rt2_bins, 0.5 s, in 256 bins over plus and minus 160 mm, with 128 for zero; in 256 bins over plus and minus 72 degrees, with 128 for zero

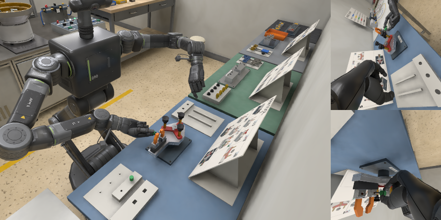R 458 -68 955, 89 38 24, 0 53 -85, 3, tips 15 34 125, 16 59 126, 6 45 63, -10 43 56, -22 41 51. L 489 262 1005, 41 11 -91, -26 97 0, 29, tips 15 -16 125, 15 -77 125, 7 -43 74, -10 -40 66, -22 -39 59. Base. Camera 847 -593 1613, -42 66 -63, 81 58 7

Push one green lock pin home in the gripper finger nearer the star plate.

0 133 128 128 128 128 128 255 128 128 128 128 128 128 128 128 128 128 128 128 128 128 128 128 128 128 128 128 128 176 128 128 128 128 128 128 128 128 128 128 128 128 128 128 128 128 128 128
